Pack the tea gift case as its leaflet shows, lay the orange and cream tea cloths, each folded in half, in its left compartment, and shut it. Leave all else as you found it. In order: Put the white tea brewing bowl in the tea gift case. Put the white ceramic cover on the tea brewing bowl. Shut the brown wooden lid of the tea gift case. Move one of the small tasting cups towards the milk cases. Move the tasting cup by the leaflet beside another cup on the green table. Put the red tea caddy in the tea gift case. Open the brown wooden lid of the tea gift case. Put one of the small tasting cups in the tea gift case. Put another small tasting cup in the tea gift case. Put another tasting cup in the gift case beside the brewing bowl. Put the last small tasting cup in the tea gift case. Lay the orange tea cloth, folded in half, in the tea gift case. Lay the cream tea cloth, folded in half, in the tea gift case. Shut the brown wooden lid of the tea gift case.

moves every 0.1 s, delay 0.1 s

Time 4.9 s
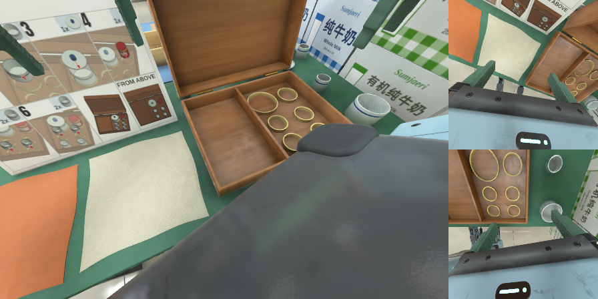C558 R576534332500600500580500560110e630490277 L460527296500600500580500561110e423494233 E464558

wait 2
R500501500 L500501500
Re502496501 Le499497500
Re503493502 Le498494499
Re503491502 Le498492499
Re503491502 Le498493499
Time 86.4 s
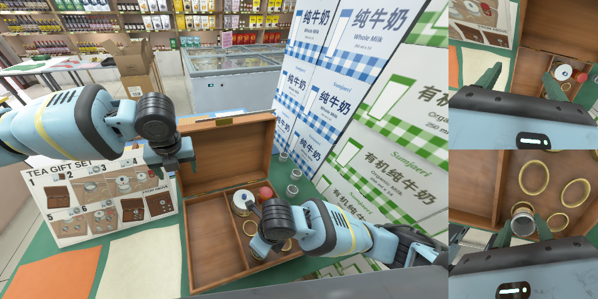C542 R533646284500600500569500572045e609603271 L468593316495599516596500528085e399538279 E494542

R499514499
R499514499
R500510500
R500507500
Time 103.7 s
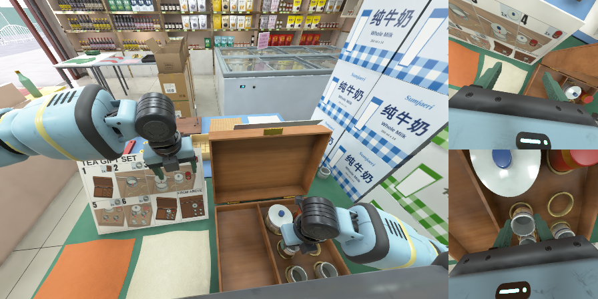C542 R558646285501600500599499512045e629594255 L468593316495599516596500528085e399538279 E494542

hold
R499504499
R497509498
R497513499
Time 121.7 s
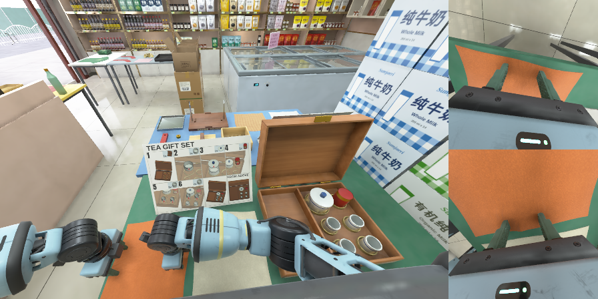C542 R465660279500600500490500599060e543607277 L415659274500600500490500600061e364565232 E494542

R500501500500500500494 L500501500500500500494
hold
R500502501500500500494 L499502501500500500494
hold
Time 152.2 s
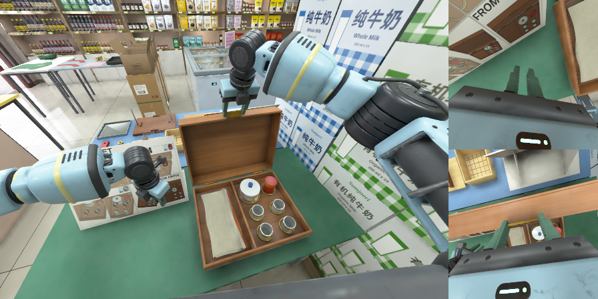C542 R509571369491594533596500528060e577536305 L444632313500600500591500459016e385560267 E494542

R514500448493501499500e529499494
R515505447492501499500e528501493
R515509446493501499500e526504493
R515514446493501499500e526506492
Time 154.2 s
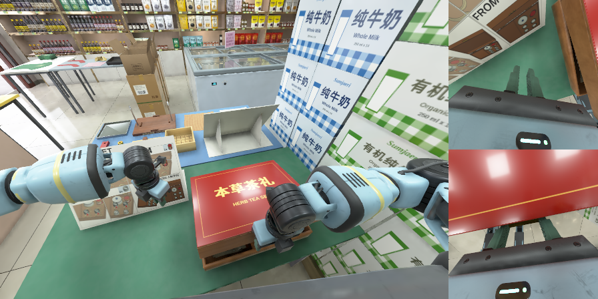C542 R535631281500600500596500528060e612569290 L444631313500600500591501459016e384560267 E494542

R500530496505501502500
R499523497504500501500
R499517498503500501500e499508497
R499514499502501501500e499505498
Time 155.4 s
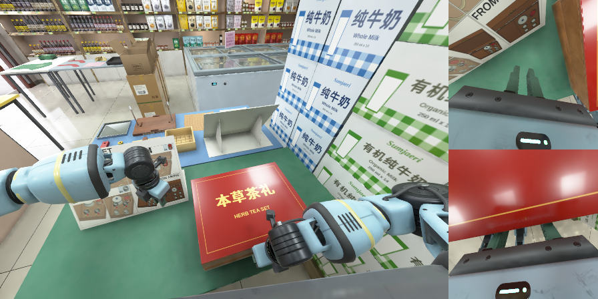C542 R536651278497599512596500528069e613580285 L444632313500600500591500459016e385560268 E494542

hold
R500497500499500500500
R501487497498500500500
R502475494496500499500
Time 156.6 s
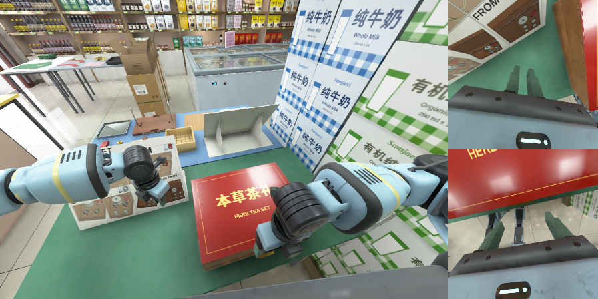C542 R536621277500600498596500528085e613565291 L444631313500600500591501459016e385560267 E494542

hold
hold
hold
hold
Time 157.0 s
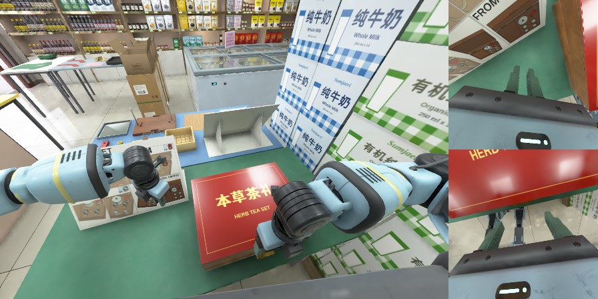C542 R536621277500600498596500528085e613564292 L444631313500600500591500459016e385560267 E494542

hold
hold
hold
hold
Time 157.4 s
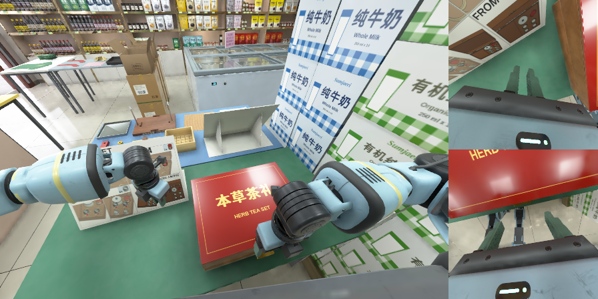C542 R536621277500600498596500528085e613564292 L444631313500600500591500459016e385560267 E494542

hold
hold
hold
hold
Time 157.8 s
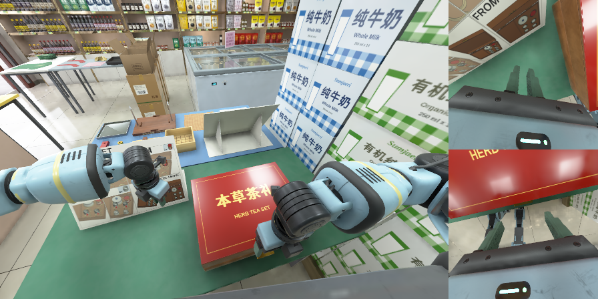C542 R536621277500600498596500528085e613564292 L444631313500600500591500459016e385560267 E494542

done
